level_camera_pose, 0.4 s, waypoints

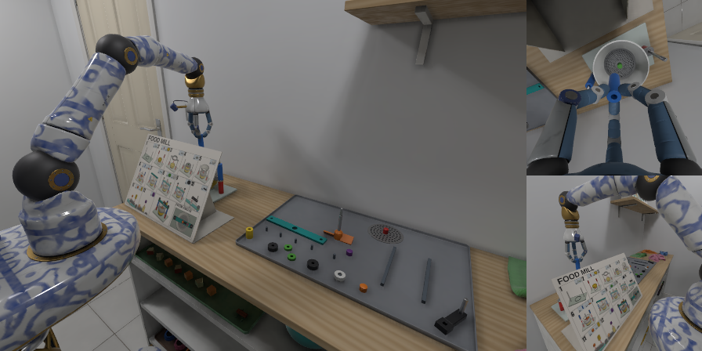R -257 243 1027, 0 100 0, -1 0 100, 16, tips 0 -16 146, 14 7 146, -14 8 146. Base. Camera 504, 0 38 92, 100 0 0
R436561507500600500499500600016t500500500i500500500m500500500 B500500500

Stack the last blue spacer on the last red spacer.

R416561526500600501507499600001t500511494i486490491m514493492
